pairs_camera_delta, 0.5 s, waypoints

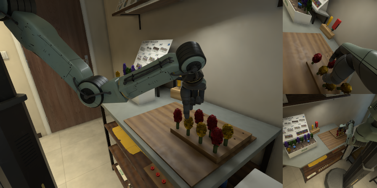R 195 67 611, 8 93 36, 47 -35 81, 35, tips 20 19 149, 20 93 150, 8 53 89, -13 48 79. Base. Camera 446, -8 -93 -35

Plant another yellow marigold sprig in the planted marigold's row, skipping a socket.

position x=+1 y=+20 z=+8 rotation rx=-0.3 ry=+0.6 rz=+0.2 grip=-7 thumb thumb_x=+0 thumb_y=+5 thumb_z=+0 index index_x=+0 index_y=-5 index_z=+0 middle middle_x=+0 middle_y=+0 middle_z=+0 ring ring_x=+0 ring_y=+0 ring_z=+0 | base forward=+0 left=+0 turn_left=-0.1
